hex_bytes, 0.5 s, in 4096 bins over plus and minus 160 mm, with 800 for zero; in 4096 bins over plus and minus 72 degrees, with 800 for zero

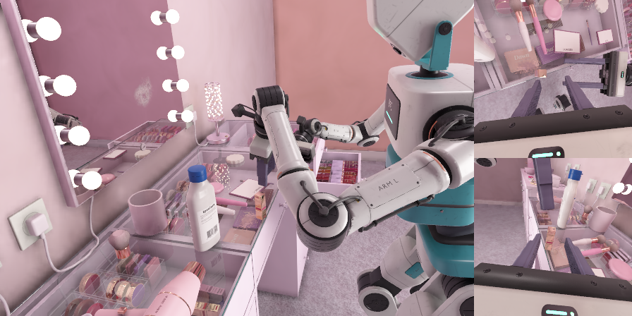R 65 481 932, -60 33 -73, -78 -3 62, 56. L 47 424 862, -3 90 43, 44 -38 82, 56. Camera 1401, -3 40 92, 100 9 0

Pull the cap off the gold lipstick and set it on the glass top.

6317C295C81E7E681B8FD80476B95E99986F9588F9
